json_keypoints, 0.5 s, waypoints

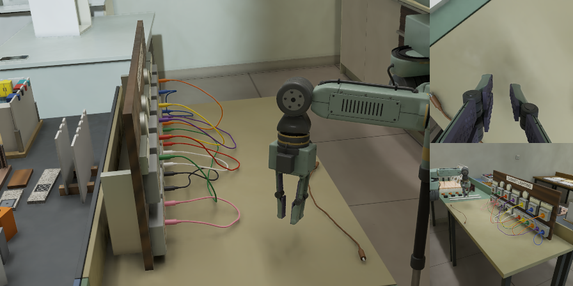R 610 283 110, 9 11 -99, 82 -57 1, 22. Base. Camera 813 1271 723, -5 -91 -41, -99 9 -7
{"arm": {"points": [599.2, 269.6, 228.5, 592.6, 294.7, 109.5, 627.0, 270.6, 109.9]}, "base": [0.0, 0.0, 0.000]}

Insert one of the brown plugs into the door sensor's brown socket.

{"arm": {"points": [459.2, 286.1, 181.7, 433.8, 304.2, 62.6, 488.4, 297.3, 62.7]}}
